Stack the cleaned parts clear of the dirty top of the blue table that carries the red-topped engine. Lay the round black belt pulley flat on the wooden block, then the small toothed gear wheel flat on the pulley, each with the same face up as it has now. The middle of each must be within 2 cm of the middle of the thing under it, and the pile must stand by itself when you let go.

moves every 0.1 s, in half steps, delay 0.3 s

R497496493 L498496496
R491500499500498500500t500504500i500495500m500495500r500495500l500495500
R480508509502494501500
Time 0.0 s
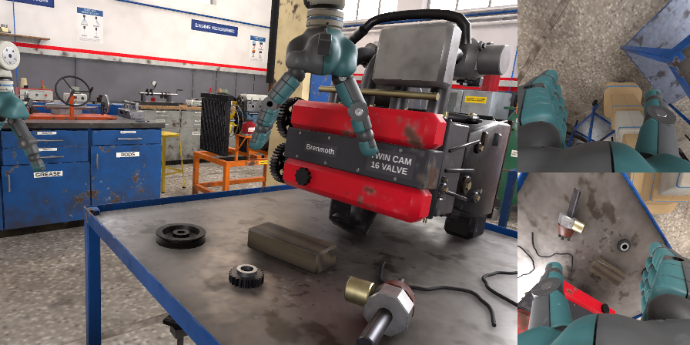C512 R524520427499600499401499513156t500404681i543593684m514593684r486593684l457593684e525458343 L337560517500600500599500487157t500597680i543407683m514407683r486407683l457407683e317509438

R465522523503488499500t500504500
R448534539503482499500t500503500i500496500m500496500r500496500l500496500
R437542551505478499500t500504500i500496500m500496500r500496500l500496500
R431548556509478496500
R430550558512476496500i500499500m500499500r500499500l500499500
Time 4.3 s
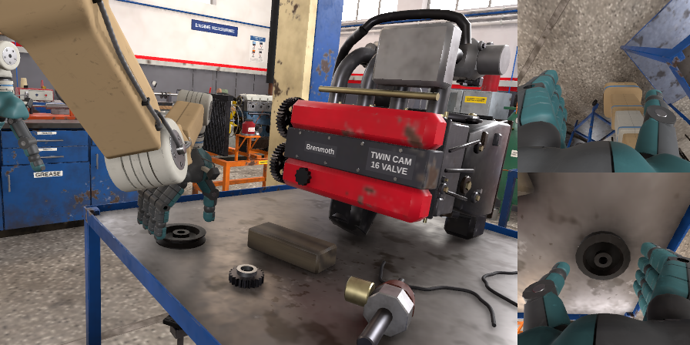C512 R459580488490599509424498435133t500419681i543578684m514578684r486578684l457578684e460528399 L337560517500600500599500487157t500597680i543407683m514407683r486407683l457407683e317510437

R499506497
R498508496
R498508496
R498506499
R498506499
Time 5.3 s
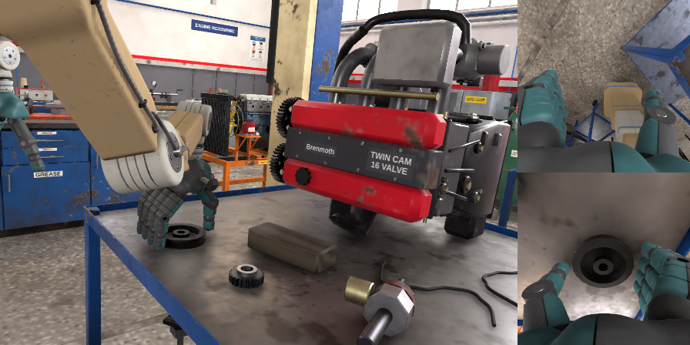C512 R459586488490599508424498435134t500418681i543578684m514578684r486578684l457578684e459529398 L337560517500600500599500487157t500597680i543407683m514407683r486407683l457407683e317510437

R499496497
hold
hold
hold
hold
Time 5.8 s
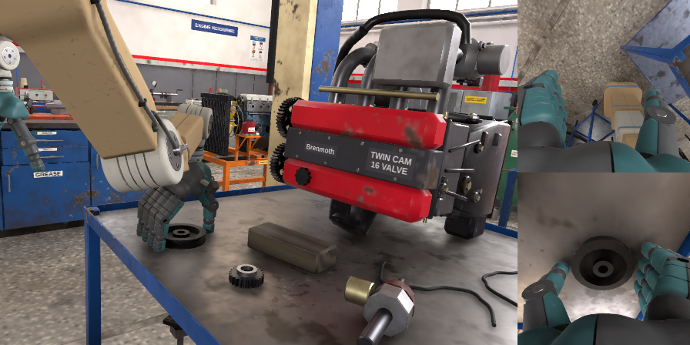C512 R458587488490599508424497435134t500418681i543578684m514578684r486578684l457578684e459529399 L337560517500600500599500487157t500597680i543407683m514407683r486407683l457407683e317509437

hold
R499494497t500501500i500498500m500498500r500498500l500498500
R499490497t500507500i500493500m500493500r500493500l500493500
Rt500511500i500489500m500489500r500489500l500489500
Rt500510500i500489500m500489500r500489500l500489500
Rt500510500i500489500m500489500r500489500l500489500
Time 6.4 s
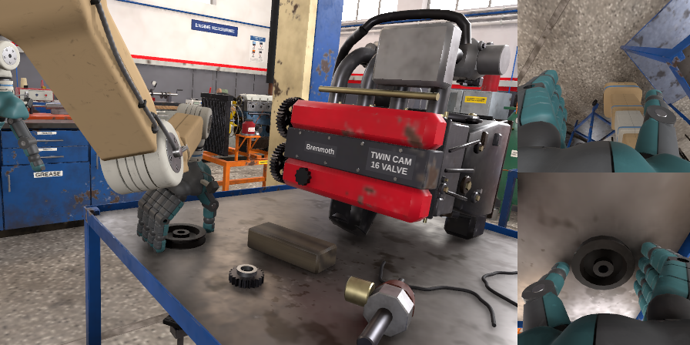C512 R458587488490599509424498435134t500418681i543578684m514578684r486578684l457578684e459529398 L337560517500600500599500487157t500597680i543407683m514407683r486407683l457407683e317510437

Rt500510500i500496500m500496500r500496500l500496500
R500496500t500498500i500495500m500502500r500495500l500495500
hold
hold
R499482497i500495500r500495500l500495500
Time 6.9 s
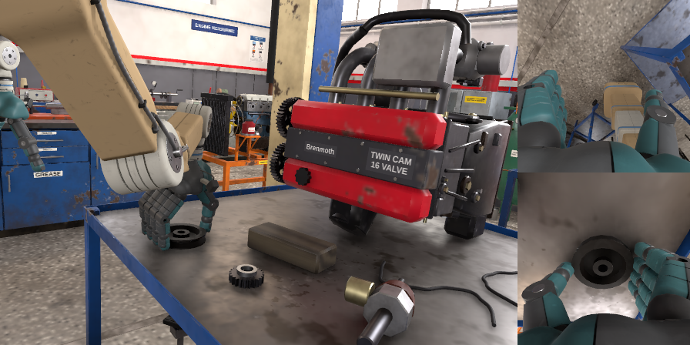C512 R458587488490599509424498435111t500429681i543566684m514566684r486566684l457566684e459529398 L337560517500600500599500487157t500597680i543407683m514407683r486407683l457407683e317510437

R505466496i500501500m500501500r500501500l500501500
R524448491501508498500t500511501i500496500m500497500r500496500l500496500
R547442484500518500500t500522501i500492500m500492500r500492500l500492500
R568448476500528500500t500530500i500487500m500488500r500487500l500487500
R582460472500532500500t500497499i500499500m500499500r500499500l500499500
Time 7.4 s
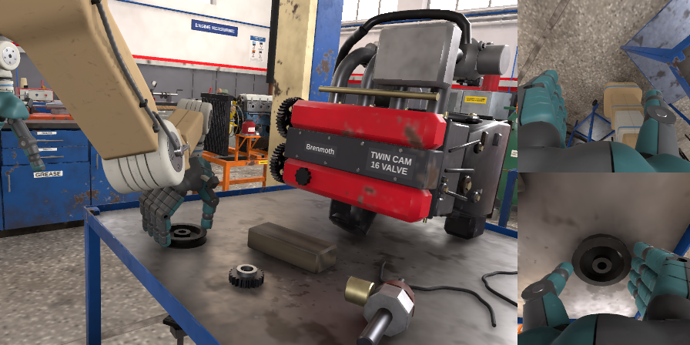C512 R459583488490599509424498435113t500426681i543565684m514565684r486565684l457565684e460529398 L337560517500600500599500487157t500597680i543407683m514407683r486407683l457407683e317509437

R588474471499534502500t500494499
R589480472499534502500t500495499i500501500m500501500r500501500l500501500
R588484471500534500500t500497499i500502500m500502500r500502500l500502500
R587488473500534500500t500498499 L498496496
R585490472500534500500
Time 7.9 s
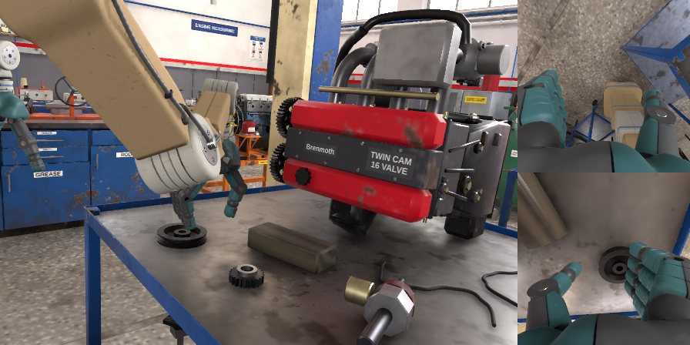C512 R480572482493599511409498459094t500439681i543559684m514559684r486559684l457559684e478525392 L337560517500600500599500487157t500597680i543407683m514407683r486407683l457407683e317509437

R585490475501534498500
R585492475501534498500
R584492476501534498500
R578494479499530497500
R569498486501526498500
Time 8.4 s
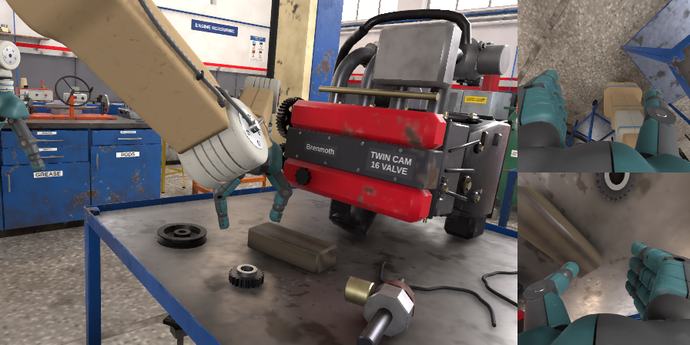C512 R501570477496599513401498487097t500437680i543560684m514560684r486560684l457560684e490520386 L337560517500600500599500487157t500597680i543407683m514407683r486407683l457407683e317510437

R550502495501520498500
R529504499500512500500
R510502499
R501498498501502498500
hold
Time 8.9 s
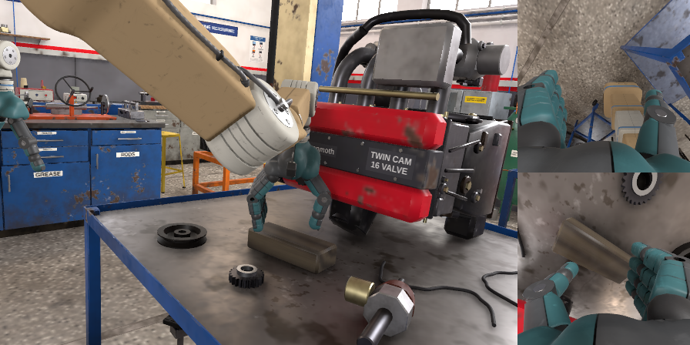C512 R522571473500599513401498515098t500436680i543560684m514560684r486560684l457560684e498513384 L337560517500600500599500487157t500597680i543407683m514407683r486407683l457407683e317510437

hold
hold
hold
R496496500
hold
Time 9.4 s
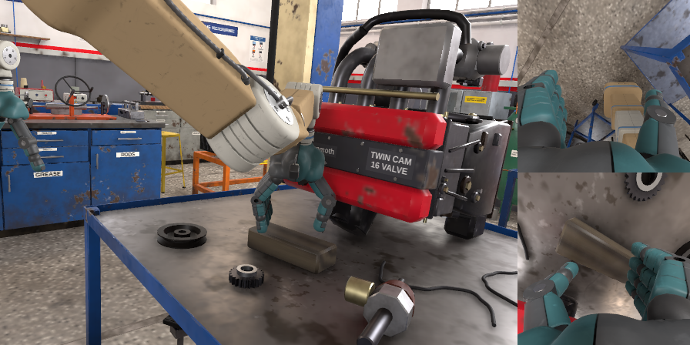C512 R523571473500599513401498516098t500436680i543560684m514560684r486560684l457560684e498513384 L337560517500600500599500487157t500597680i543407683m514407683r486407683l457407683e317510437

hold
hold
R481494500498494499500t500494500i500506500m500506500r500506500l500506500
R461494507498486499500t500489500i500512500m500512500r500512500l500512500
R435494515500476500500t500484500i500516500m500516500r500516500l500516500
R416496519497468501500t500482500i500518500m500518500r500518500l500518500
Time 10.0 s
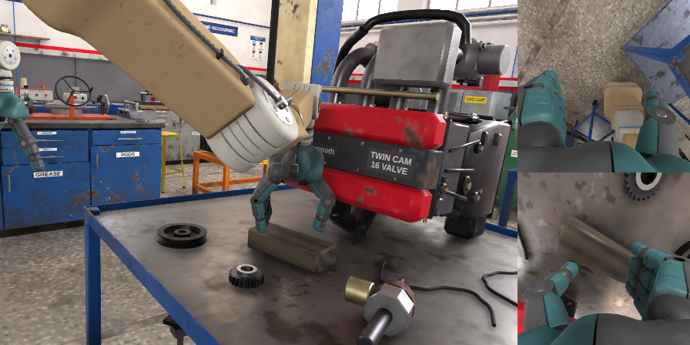C512 R523571474500599513401498516098t500436680i543560684m514560684r486560684l457560684e497513384 L337560517500600500599500487157t500597680i543407683m514407683r486407683l457407683e317510437

R406498520497466501500t500484500
R403496521497464501500i500508499m500508499r500508499l500508499
R404498519497464501500
R403498521497464501500i500502500m500502500r500502500l500502500
R403498521497464501500
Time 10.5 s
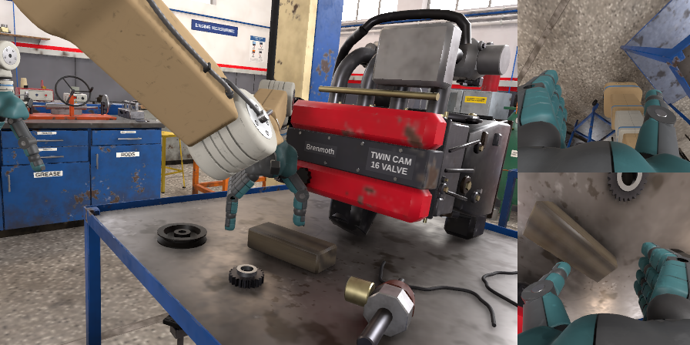C512 R503571478497599511401498490140t500416681i543582684m514582684r486582684l457582684e487519390 L337560517500600500599500487157t500597680i543407683m514407683r486407683l457407683e317510437

R403498521495464501500
R403504521495464501500
R405508522497464501500
R411516519497466501500
R423520515497472501500
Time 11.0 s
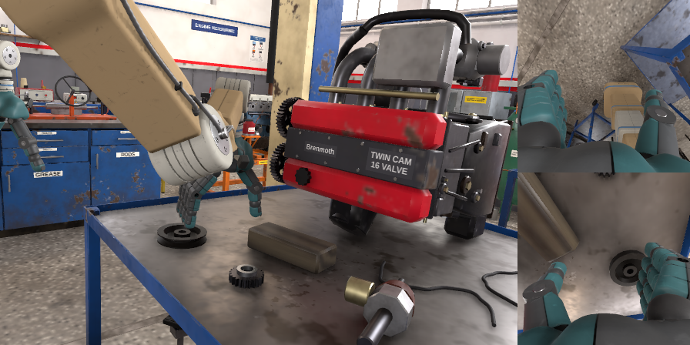C512 R478572484494600506410497456146t500412680i543585684m514585684r486585684l457585684e471524399 L337560517500600500599500487157t500597680i543407683m514407683r486407683l457407683e317510437

R451526508499482502500
R477524503502492501500
R494514499
hold
R500496496500500500500
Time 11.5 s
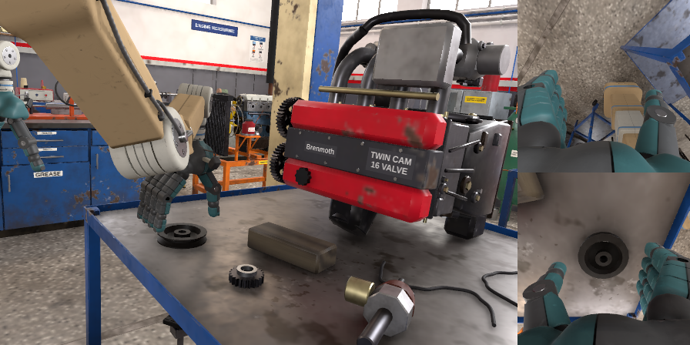C512 R459577489492600502424496436146t500412681i543585684m514585684r486585684l457585684e460525404 L337560517500600500599500487157t500597680i543407683m514407683r486407683l457407683e317510437

hold
R499498497t500502500i500498500m500498500r500498500l500498500
R501504498t500505500i500496500m500496500r500496500l500496500
R502514497i500496500m500496500r500496500l500496500
R500524496t500504500i500496500m500496500r500496500l500496500
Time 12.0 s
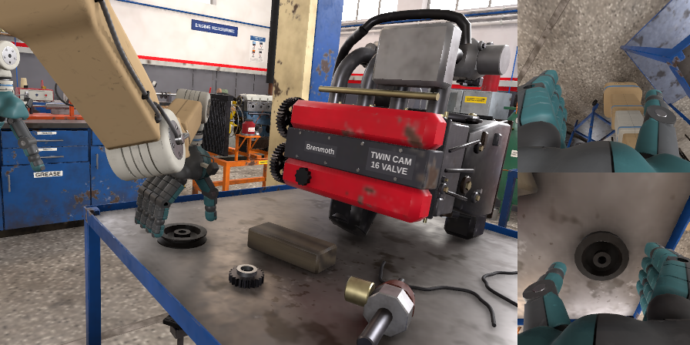C512 R458580489492600502424496435146t500412680i543585684m514585684r486585684l457585684e459525403 L337560517500600500599500487157t500597680i543407683m514407683r486407683l457407683e317510437

R499528495t500503501i500499500m500499500r500499500l500499500
R499524497t500512503i500496501m500496501r500496501l500496501
R499516497t500504500i500496500m500496500r500496500l500496500
R499506497t500507499i500491500m500491500r500491500l500491500
Rt500507498i500490499m500490499r500490499l500490499
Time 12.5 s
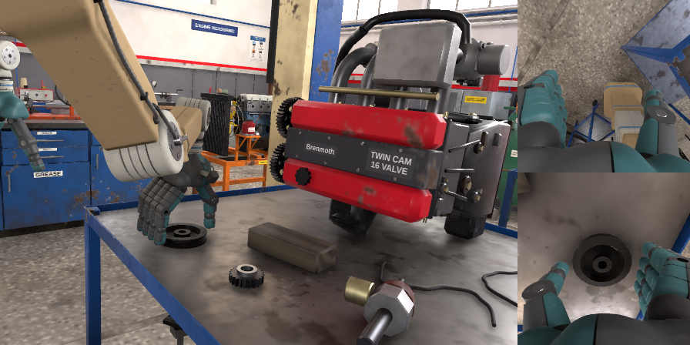C512 R459586489492600502424495435135t500418681i543579684m514579684r486579684l457579684e458526403 L337560517500600500599500487157t500597680i543407683m514407683r486407683l457407683e317510437

Rt500509499i500490499m500490499r500490499l500490499
Rt500510500i500489500m500489500r500489500l500489500
Rt500505500i500499500m500499500r500499500l500499500
Rt500515502i500496501m500496501r500496501l500496501
Rt500527501i500492501m500492501r500492501l500492501
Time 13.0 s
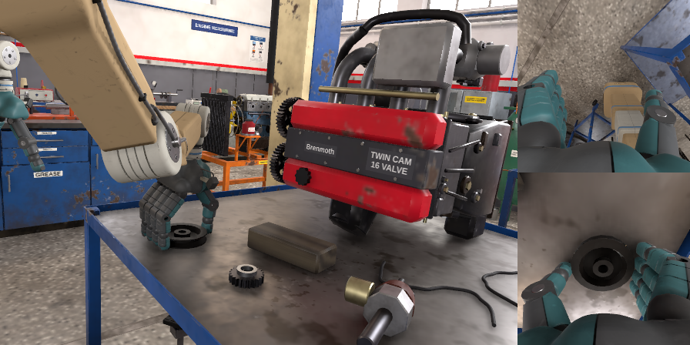C512 R459587489493600503424496435115t500427681i543568684m514568684r486568684l457568684e458526403 L337560517500600500599500487157t500597680i543407683m514407683r486407683l457407683e317510437

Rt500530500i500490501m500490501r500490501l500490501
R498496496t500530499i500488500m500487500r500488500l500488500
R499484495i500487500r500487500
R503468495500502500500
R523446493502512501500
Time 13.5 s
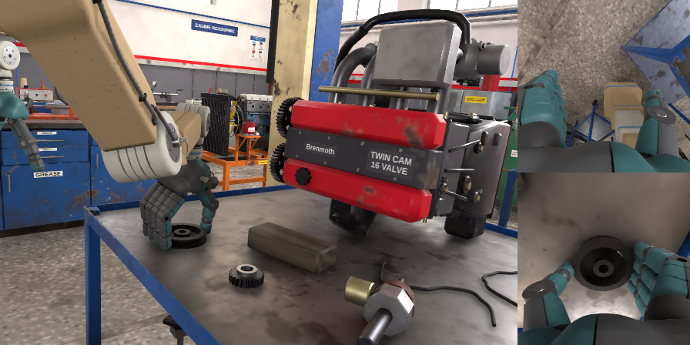C512 R459587489493600503424496435109t500431681i543566684m514566684r486566684l457566684e458526403 L337560517500600500599500487157t500597680i543407683m514407683r486407683l457407683e317510437

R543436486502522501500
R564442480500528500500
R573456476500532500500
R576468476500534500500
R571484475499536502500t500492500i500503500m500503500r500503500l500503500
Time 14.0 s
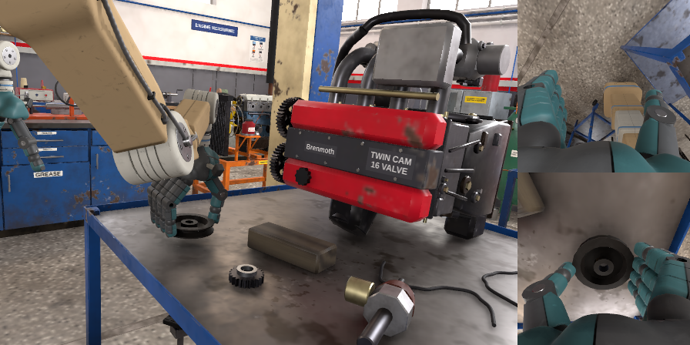C512 R467577486493600504416496446107t500432681i543565684m514565684r486565684l457565684e465525400 L337560517500600500599500487157t500597680i543407683m514407683r486407683l457407683e317510437

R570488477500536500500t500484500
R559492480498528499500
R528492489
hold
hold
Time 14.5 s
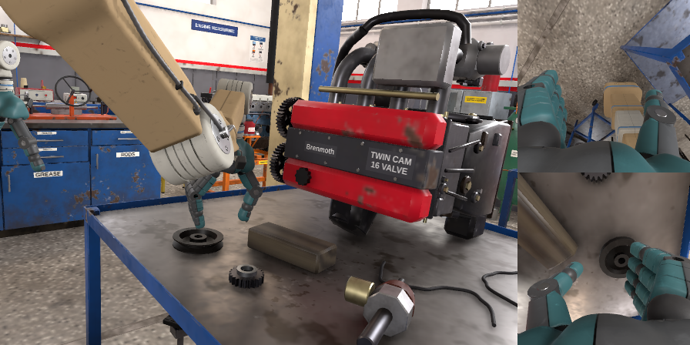C512 R485572481494600506404496473090t500443681i543559684m514559684r486559684l457559684e477523395 L337560517500600500599500487157t500597680i543407683m514407683r486407683l457407683e317510437

R485494498498508499500t500495500i500504500m500504500r500504500l500504500
R473494498498516499500t500489500i500510500m500510500r500510500l500510500
R460496501497522498500t500485500i500514500m500514500r500514500l500514500
R451500503495526497500t500482499i500516499m500516499r500516499l500516499
R446502505495528497500t500483499i500514499m500514499r500514499l500514499
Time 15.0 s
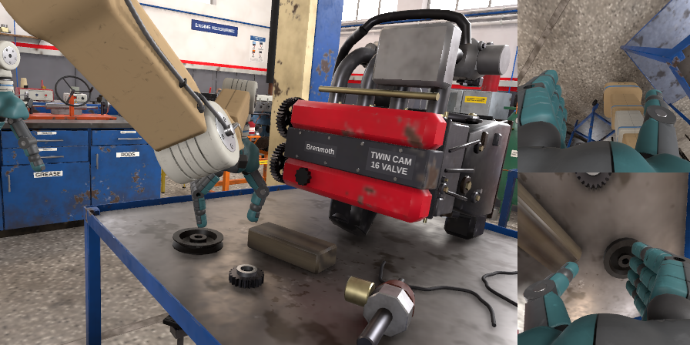C512 R485572481494600505402495480101t500436681i543562684m514562684r486562684l457562684e479522395 L337560517500600500599500487157t500597680i543407683m514407683r486407683l457407683e317510437

R447508503495530497500i500511499m500511499r500511499l500511499
R453520500495526497500i500506500m500506500r500506500l500506500
R463528499497520498500t500496500
R478528498498512499500
R492522498
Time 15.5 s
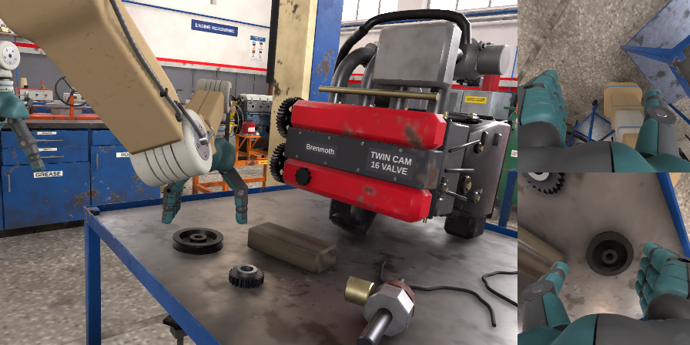C512 R473574482498600501400498505141t500415680i543583683m514583683r486583683l457583683e469525398 L337560517500600500599500487157t500597680i543407683m514407683r486407683l457407683e317510437

R499512497
hold
hold
hold
hold
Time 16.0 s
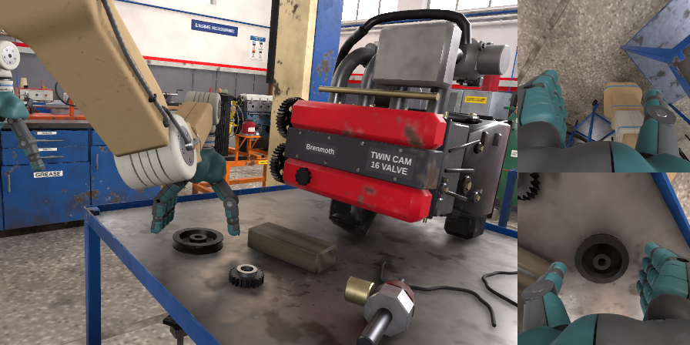C512 R469580482499600500401499513146t500412680i543584683m514584683r486584683l457584683e464527399 L337560517500600500599500487157t500597680i543407683m514407683r486407683l457407683e317510437

hold
hold
R500496496
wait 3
R499504497t500505500i500495500m500495500r500495500l500495500
R502512497
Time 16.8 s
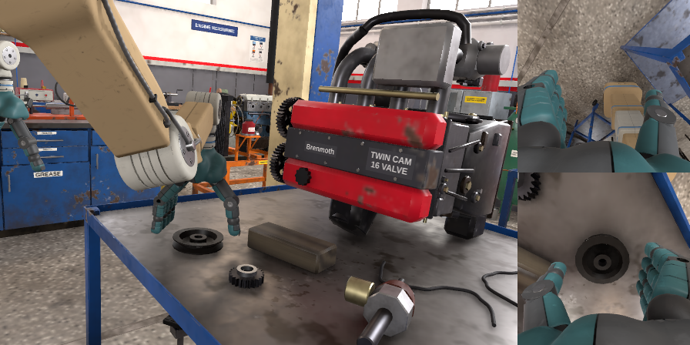C512 R469580482498600500401498513146t500412680i543584683m514584683r486584683l457584683e464527399 L337560517500600500599500487157t500597680i543407683m514407683r486407683l457407683e317510437

R503520495t500505500i500495500m500495500r500495500l500495500
R502524497t500503501i500499500m500499500r500499500l500499500
R500522496t500512503i500495501m500495501r500495501l500495501
R499514497t500504500i500496500m500496500r500496500l500496500
R499506497t500508499i500491500m500491500r500491500l500491500
Rt500507498i500490499m500490499r500490499l500490499
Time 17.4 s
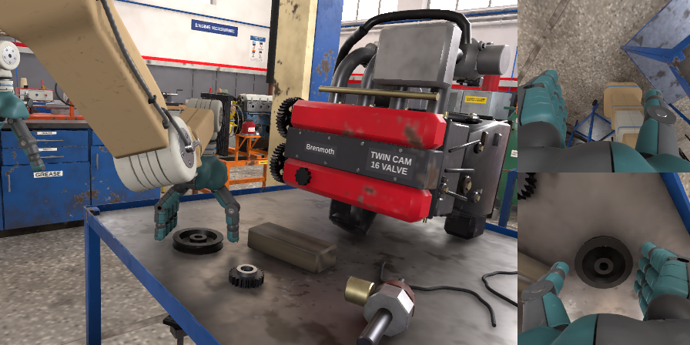C512 R470585482498600500401498513136t500417681i543579684m514579684r486579684l457579684e464528398 L337560517500600500599500487157t500597680i543407683m514407683r486407683l457407683e317510437

Rt500509499i500489500m500489500r500489500l500489500
Rt500510500i500490500m500490500r500490500l500490500
Rt500506501i500499501m500499501r500499501l500499501
Rt500517502i500496501m500496501r500496501l500496501
Rt500528501i500491501m500491501r500491501l500491501
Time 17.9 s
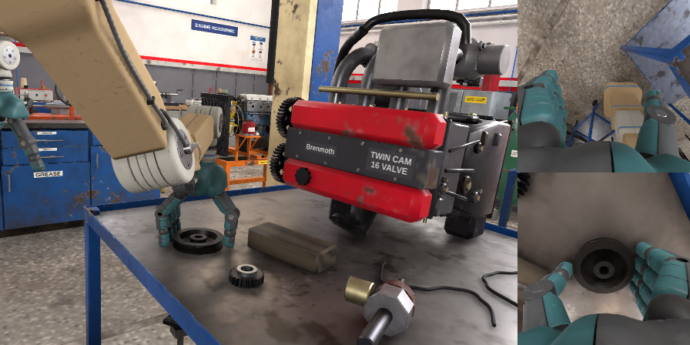C512 R470588482498600500401498513113t500428681i543568683m514568683r486568683l457568683e463528398 L337560517500600500599500487157t500597680i543407683m514407683r486407683l457407683e317510437

Rm500489500
R497492498t500528499i500487500m500486500r500487500l500487500
R497478498t500527499
R502460497
R523436493500504500500
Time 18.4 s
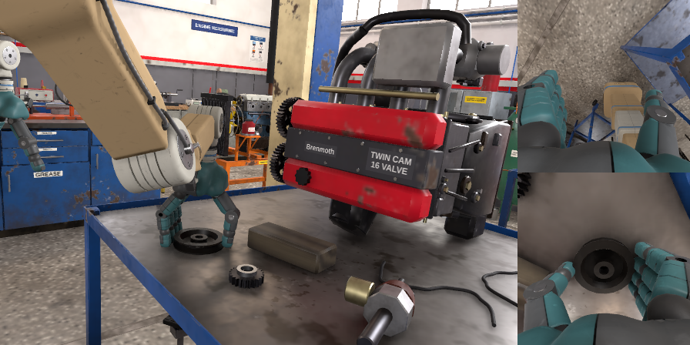C512 R471588482498600500401498513109t500432681i543567684m514567684r486567684l457567684e463528398 L337560517500600500599500487157t500597680i543407683m514407683r486407683l457407683e317510437

R547422488500510500500
R574432482500516500500
R593454477500518500500
R607476474500520500500
R609486475500520500500
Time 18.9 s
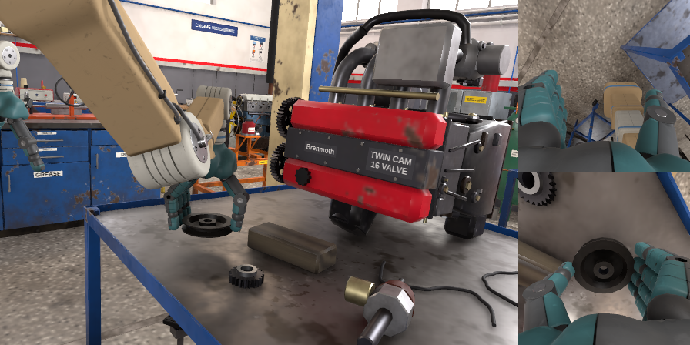C512 R477575481498600501402498517108t500432681i543566684m514566684r486566684l457566684e469526397 L337560517500600500599500487157t500597680i543407683m514407683r486407683l457407683e317510437

R607492474500520500500
R602492475501520498500
R594492480501518498500
R583492487501516498500
R560492494499512497500
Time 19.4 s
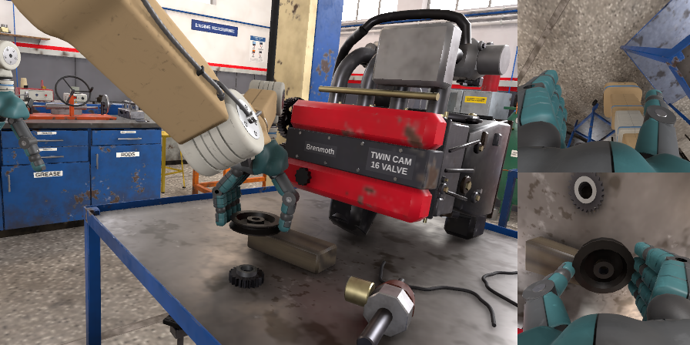C512 R506572475497600501407497535108t500432681i543566684m514566684r486566684l457566684e487517393 L337560517500600500599500487157t500597680i543407683m514407683r486407683l457407683e317510437

R537492501499508497500
R514492504
hold
hold
hold
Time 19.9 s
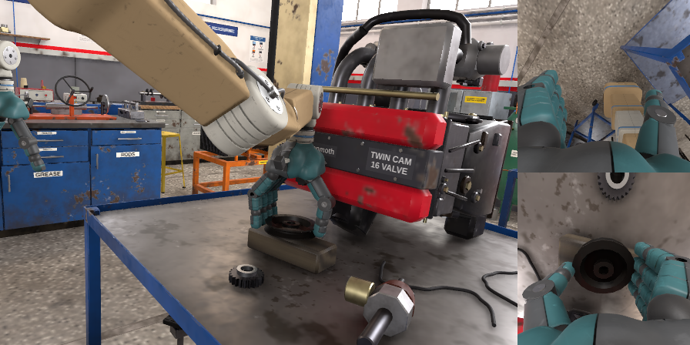C512 R524572474498600500411498546108t500432681i543566684m514566684r486566684l457566684e494509394 L337560517500600500599500487157t500597680i543407683m514407683r486407683l457407683e317510437

hold
R498496496
R496500495
R496504495
R495504497
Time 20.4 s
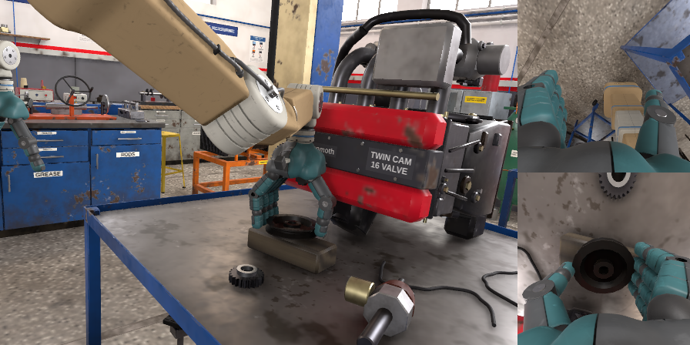C512 R524572473498600501411498546108t500432681i543566684m514566684r486566684l457566684e494509394 L337560517500600500599500487157t500597680i543407683m514407683r486407683l457407683e317510437

R496502495
R496502495
R498502496
R496492495
hold
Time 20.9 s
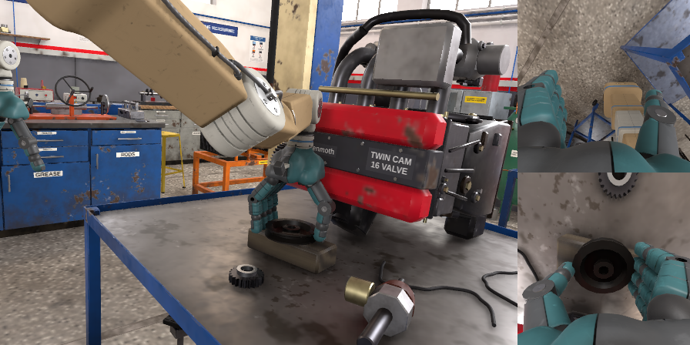C512 R523575473498600501411498546108t500431681i543566684m514566684r486566684l457566684e493510394 L337560517500600500599500487157t500597680i543407683m514407683r486407683l457407683e317510437

hold
hold
hold
hold
R498494496t500524499i500490500m500489500r500490500l500490500
Rt500510500i500496500m500496500r500496500l500496500
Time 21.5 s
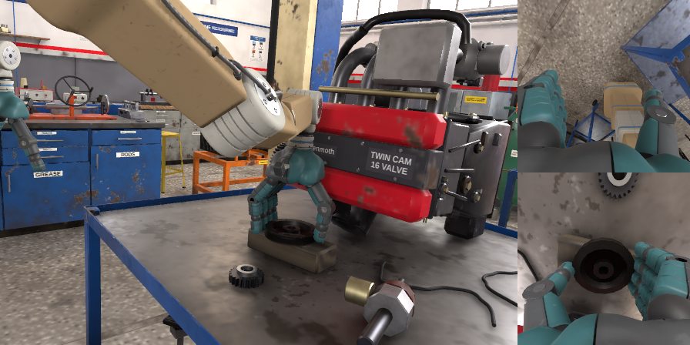C512 R523575473498600501411498546108t500431681i543566684m514566684r486566684l457566684e493510394 L337560517500600500599500487157t500597680i543407683m514407683r486407683l457407683e317510437

Rt500499500i500501500m500501500r500501500l500501500
hold
Rt500498500i500501500m500502500r500501500l500501500
Rt500498500i500502500m500502500r500502500l500502500 L498496496
Rt500496500i500504500m500504500r500504500l500504500
Rt500495500i500504500m500505500r500504500l500504500
Rt500496500
R497496498m500502500
R497494498t500498500i500502500m500502500r500502500l500502500
R492486493t500496500i500504500m500504500r500504500l500504500
R489476487t500496500
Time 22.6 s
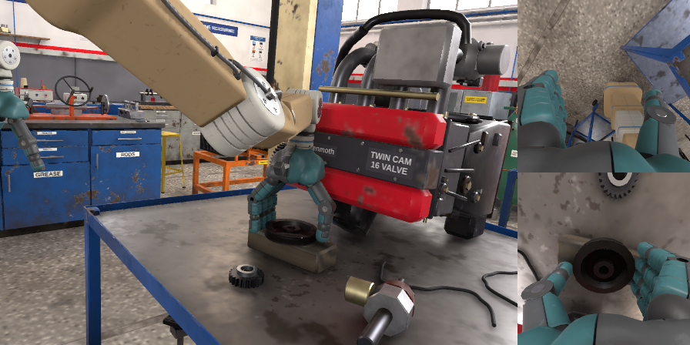C512 R523575473498600501411498546121t500425681i543572684m514572684r486572684l457572684e493510394 L337560517500600500599500487157t500597680i543407683m514407683r486407683l457407683e317510437

R476474467
R460480443
R448492424
R439502419t500501500i500499500m500499500r500499500l500499500
R437510418t500507500i500493500m500493500r500493500l500493500
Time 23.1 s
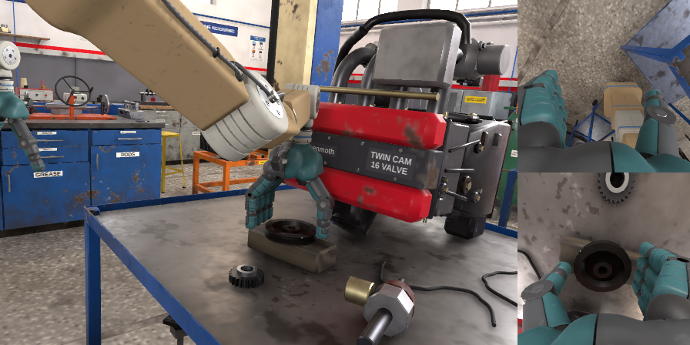C512 R520571469499600501411499546128t500421681i543576684m514576684r486576684l457576684e496514385 L337560517500600500599500487157t500597680i543407683m514407683r486407683l457407683e317510437

R441514420t500511500i500489500m500489500r500489500l500489500
R447518428t500511500i500489500m500489500r500489500l500489500
R454520437t500511500i500489500m500489500r500489500l500489500
R468522457t500511500i500490500m500490500r500490500l500490500
R482522475501500503500t500504500i500499500m500499500r500499500l500499500
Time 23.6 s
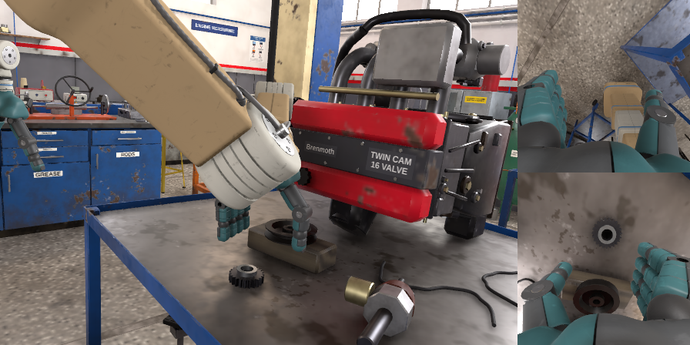C512 R506573450500600501411499546118t500426681i543570684m514570684r486570684l457570684e497522366 L337560517500600500599500487157t500597680i543407683m514407683r486407683l457407683e317509437

R492514490t500500499i500500499m500500499r500500499l500500499
R498504496t500504500i500497500m500497500r500497500l500497500
Rt500508500i500496500m500496500r500496500l500496500
Rt500501500i500499500m500499500r500499500l500499500
R498496496t500502500i500499500m500499500r500499500l500499500
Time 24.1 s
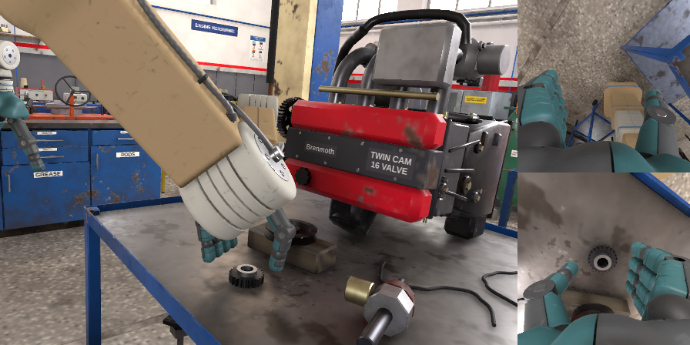C512 R499579440499600501411498546098t500436680i543560683m514560683r486560683l457560683e495526356 L337560517500600500599500487157t500597680i543407683m514407683r486407683l457407683e317509438

R499504497i500499500m500499500r500499500l500499500
R499514497t500505500i500495500m500495500r500495500l500495500
R501524498
R501530498t500503500i500499500m500499500r500499500l500499500
R499528497t500511499i500496500m500496500r500496500l500496500
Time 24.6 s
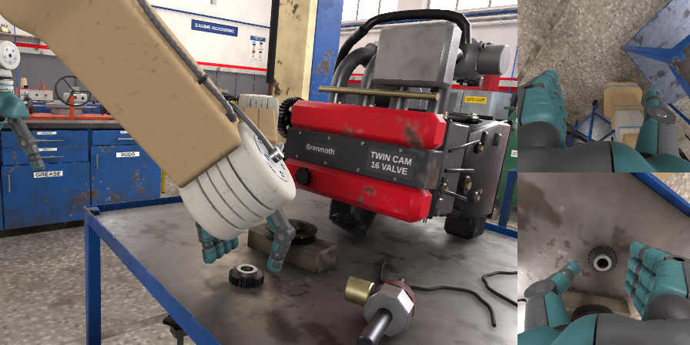C512 R499580440498600501411498546092t500439680i543557684m514557684r486557684l457557684e495526356 L337560517500600500599500487157t500597680i543407683m514407683r486407683l457407683e317509438

R498520496t500503500
R497510498t500508500i500491500m500491500r500491500l500491500
Rt500510500i500488500m500488500r500488500l500488500
R497498498500500500500t500512500i500488500m500488500r500488500l500488500
Rt500508500i500499500m500499500r500499500l500499500
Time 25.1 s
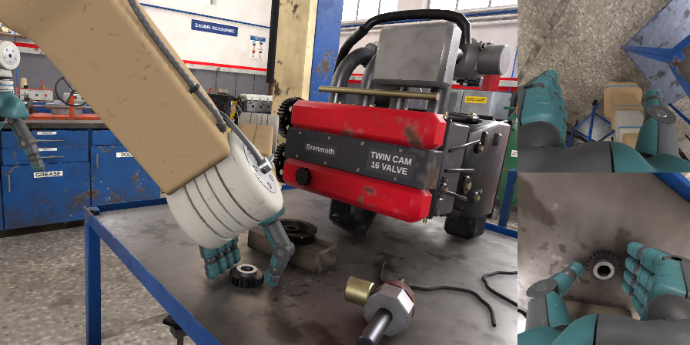C512 R500588440498600501411498546079t500447680i543552684m514552684r486552684l457552684e492529356 L337560517500600500599500487157t500597680i543407683m514407683r486407683l457407683e317509438

Rt500510498i500498499m500498499r500498499l500498499
Rt500519496i500493498m500493498r500493498l500493498
Rt500526494i500489498m500489498r500489498l500489498
hold
Rt500526494i500488498m500487498r500487498l500488498
R496486500
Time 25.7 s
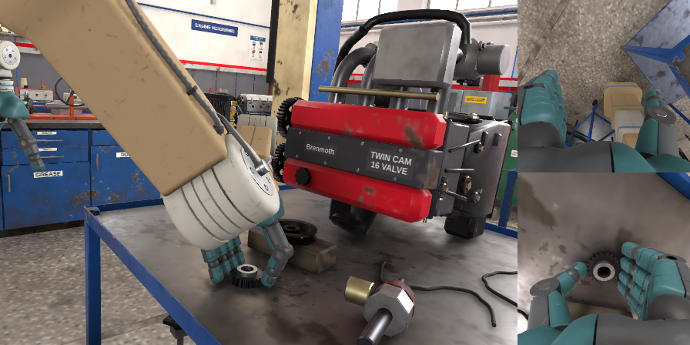C512 R500588440499600500411499546061t500455680i543542683m514542683r486542683l457542683e491529356 L337560517500600500599500487157t500597680i543407683m514407683r486407683l457407683e317509438

R497472501i500488498l500488498
R503448511
R507426523
R514418539
R520424556
R531440568
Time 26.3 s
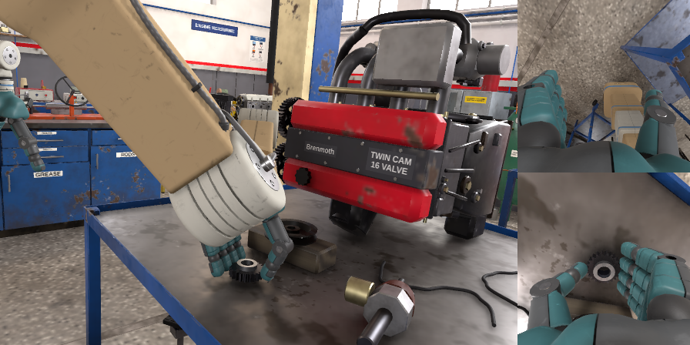C512 R500582442498600501411498546060t500455679i543541683m514541683r486541683l457541683e495526359 L337560517500600500599500487157t500597680i543407683m514407683r486407683l457407683e317509438

R540456573
R551470570
R558482566
R557490556
R549496546
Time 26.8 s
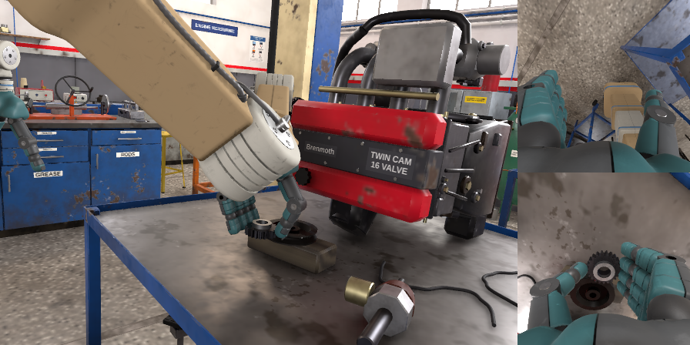C512 R508568457498600500411498546060t500455679i543541683m514541683r486541683l457541683e497519374 L337560517500600500599500487157t500597680i543407683m514407683r486407683l457407683e317509437

R536498533
R523496521
R512494507
R503494499
hold
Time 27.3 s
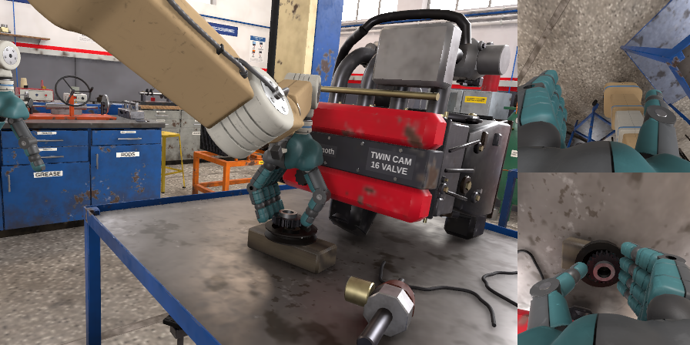C512 R522567472497600500411497546060t500455679i543541683m514541683r486541683l457541683e496509392 L337560517500600500599500487157t500597680i543407683m514407683r486407683l457407683e317510437

hold
R498494496
R498498496
R497502493
R497504493
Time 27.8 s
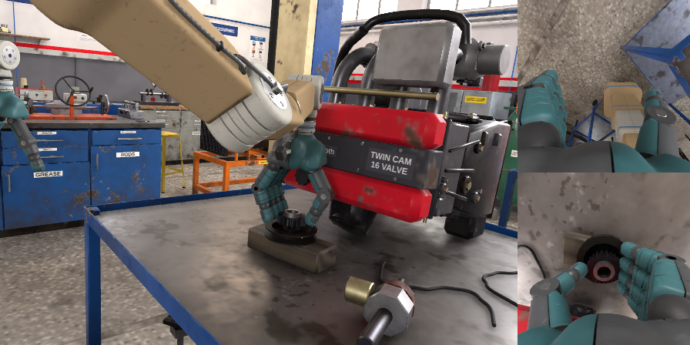C512 R523567473498600501411498546060t500455679i543541683m514541683r486541683l457541683e495508393 L337560517500600500599500487157t500597680i543407683m514407683r486407683l457407683e317510437

R499504495
R498502496
R498502496
R496492495
hold
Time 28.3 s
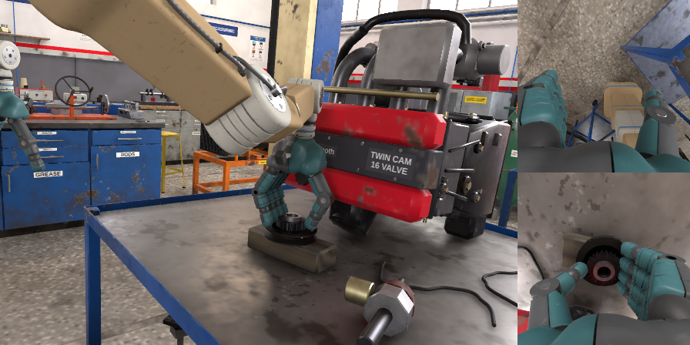C512 R524570473498600501411498546060t500455679i543541683m514541683r486541683l457541683e495509393 L337560517500600500599500487157t500597680i543407683m514407683r486407683l457407683e317510437

hold
hold
hold
L496496495
R497496498t500520496i500491499m500491499r500491499l500491499
